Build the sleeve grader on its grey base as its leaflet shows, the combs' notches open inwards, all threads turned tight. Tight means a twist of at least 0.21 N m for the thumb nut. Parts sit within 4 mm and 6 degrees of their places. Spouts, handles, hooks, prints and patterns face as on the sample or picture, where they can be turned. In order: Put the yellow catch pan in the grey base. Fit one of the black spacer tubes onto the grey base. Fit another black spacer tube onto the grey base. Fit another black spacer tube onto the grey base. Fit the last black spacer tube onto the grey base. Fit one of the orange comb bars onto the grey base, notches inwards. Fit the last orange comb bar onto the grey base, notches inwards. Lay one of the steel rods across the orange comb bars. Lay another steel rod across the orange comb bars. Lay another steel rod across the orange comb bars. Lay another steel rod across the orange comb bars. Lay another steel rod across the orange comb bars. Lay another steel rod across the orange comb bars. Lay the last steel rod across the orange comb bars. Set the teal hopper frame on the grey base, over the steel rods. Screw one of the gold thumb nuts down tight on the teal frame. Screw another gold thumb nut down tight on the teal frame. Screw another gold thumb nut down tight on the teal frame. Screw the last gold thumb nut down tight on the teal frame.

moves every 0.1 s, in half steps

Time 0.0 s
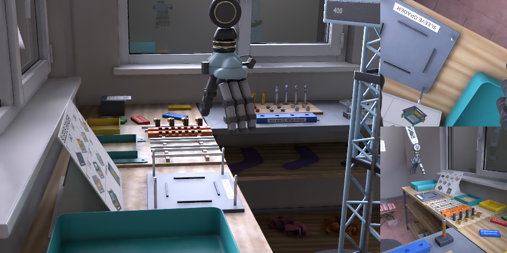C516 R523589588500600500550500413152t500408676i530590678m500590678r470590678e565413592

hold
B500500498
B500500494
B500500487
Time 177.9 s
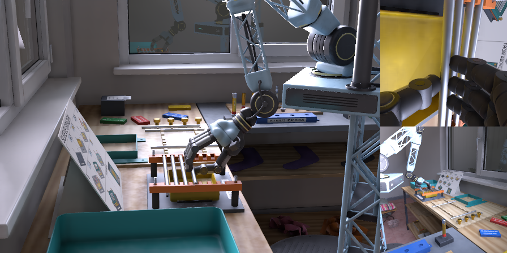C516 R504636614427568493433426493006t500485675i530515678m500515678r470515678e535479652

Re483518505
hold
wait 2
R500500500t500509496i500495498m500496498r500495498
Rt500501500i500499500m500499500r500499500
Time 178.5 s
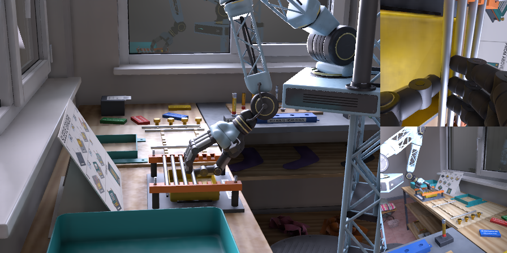C516 R504636614427568493433426493006t500485675i530515678m500515678r470515678e533481652

Rt500499500i500501500m500501500r500501500
hold
R501500502t500500499i500501500m500501500r500501500
Rt500500499i500502500m500502500r500502500
Rt500499500i500502500m500502500r500502500
Rt500498500
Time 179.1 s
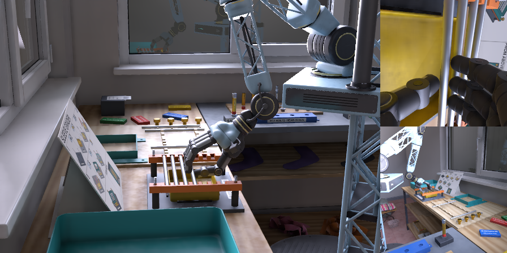C516 R504637614427568493433426493013t500482675i530518678m500518678r470518678e533481652

hold
hold
R504492500t500499500
R512480502t500499500
R516462502t500499500
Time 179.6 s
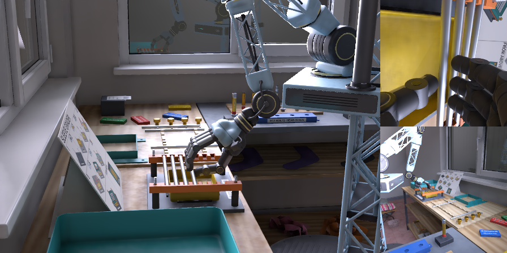C516 R506634614427568493433426493014t500481675i530518678m500518678r470518678e534479653

R512446502t500499500
R504444516500508496500
R497454540500522489500r500501500
R489470569500536483500e536444546
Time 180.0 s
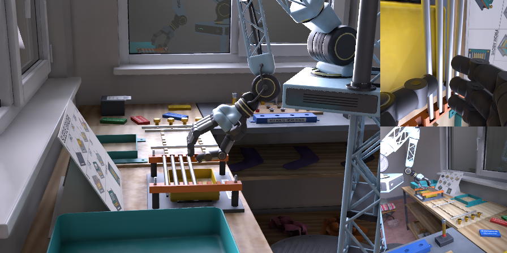C516 R506624620429571500429429500015t500480676i530518678m500518678r470518678e541469659

R483482591499546477500
R481490603497552476500
R481496607494554474500
R482500611491554473500
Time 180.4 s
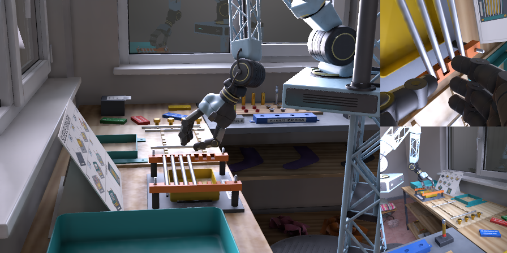C516 R503623641446582519423443528015t500480676i530518678m500518678r470519678e546460671

R480500612489554474500
R479502612488556477500
R480502612487556477500
R480502610483554479500
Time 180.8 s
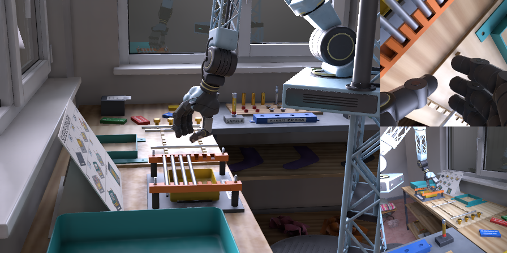C516 R500623663469591527432459561015t500480676i530518678m500518678r470519678e546456686

R482502611482552482500e503492583
R482506611481552484500e506492562
R482510609479552485500e507494549
R482516609478552487500e498502548
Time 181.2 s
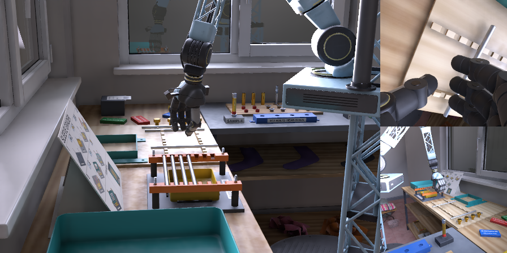C516 R497625683487597522453474584015t500480676i530518678m500518678r470519678e547455700

R483528608477552490500e486514555
R484544599478548494500e473526561
R488560583483538496500
R491564558488526498500
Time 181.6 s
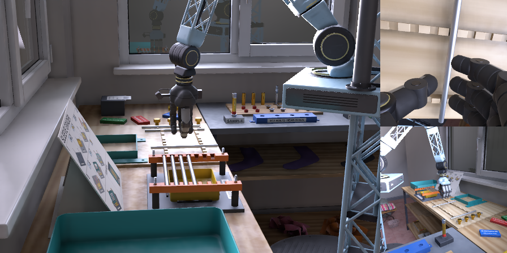C516 R494633702498599510482490598015t500480676i530518678m500518678r470519678e542460712

R497556529493514499500
R500536511
R501516502
hold
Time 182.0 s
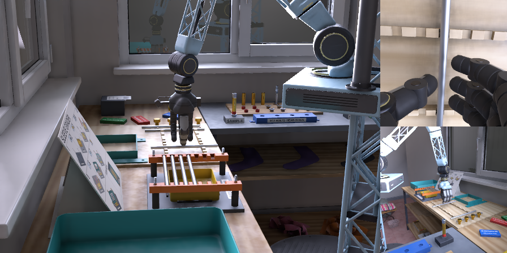C516 R493641707499600507488493599015t500480676i530518678m500518678r470519678e537466716

hold
R507512497
R514526497
R513534499
